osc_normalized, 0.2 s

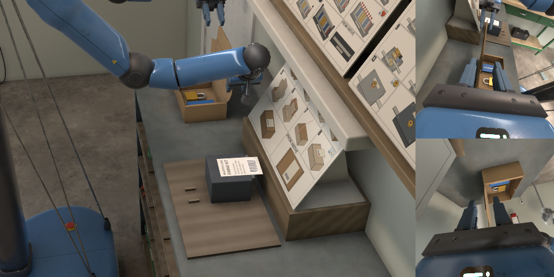R 628 -147 172, -3 64 -77, -100 -1 4, 36. L 631 148 247, -4 -91 -42, -100 1 6, 36. Base. Camera 160 -1668 1124, 20 79 -59, 97 -22 3

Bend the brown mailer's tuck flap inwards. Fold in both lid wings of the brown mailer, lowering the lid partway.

[0.000, 0.003, 0.000, 0.000, 0.000, 0.000, 0.23, 0.000, 0.000, 0.000, 0.000, 0.000, 0.000, 0.22, 0.000, 0.000, 0.000]
